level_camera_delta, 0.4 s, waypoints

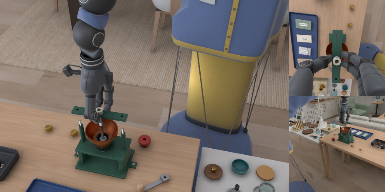R -134 702 711, 0 100 0, 25 0 97, 20, tips 0 -23 176, 15 20 178, -15 21 178. Camera 925, 0 67 74, 100 0 0

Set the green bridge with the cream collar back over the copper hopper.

R501504502500503500485t500518493i500485494m500486495
